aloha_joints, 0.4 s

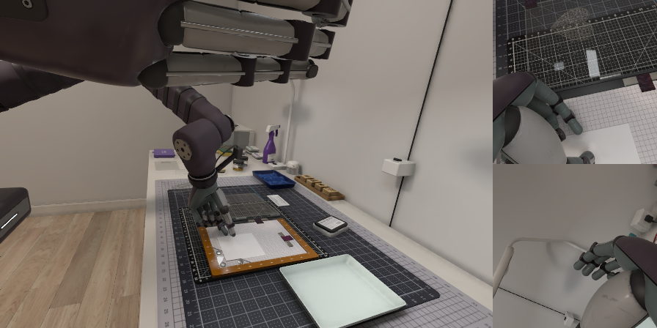R joints 13 -13 -19 128 116 44 -49, 536 -315 437, 73 67 14, 69 -72 -10, 114, tips 15 -24 137, 21 109 141, 4 109 141, -13 110 136, -28 111 118. L joints -3 56 22 82 113 -62 -13, 653 3 38, 41 -36 -84, 16 -88 45, 10, tips 15 -23 139, 15 -62 140, 7 -35 80, -9 -32 70, -22 -32 63. Torso joints 452. Camera 485 -503 366, 36 89 -27, 93 -35 8
[-0.049, 0.972, 0.386, 1.432, 1.976, -1.082, -0.231, 0.09, 0.015, -0.023, 0.139, 0.015, -0.062, 0.140, 0.007, -0.035, 0.080, -0.009, -0.032, 0.070, -0.022, -0.032, 0.063, 0.232, -0.231, -0.333, 2.225, 2.016, 0.759, -0.854, 1.00, 0.015, -0.024, 0.137, 0.021, 0.109, 0.141, 0.004, 0.109, 0.141, -0.013, 0.110, 0.136, -0.028, 0.111, 0.118, 0.452]

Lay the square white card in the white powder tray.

[0.113, 0.908, 0.461, 1.552, 2.005, -0.859, -0.240, 0.09, 0.015, -0.023, 0.139, 0.014, -0.062, 0.140, 0.007, -0.035, 0.080, -0.009, -0.032, 0.070, -0.022, -0.032, 0.063, 0.232, -0.231, -0.334, 2.225, 2.016, 0.759, -0.854, 1.00, 0.015, -0.024, 0.137, 0.021, 0.109, 0.141, 0.004, 0.109, 0.141, -0.013, 0.110, 0.136, -0.028, 0.111, 0.118, 0.452]
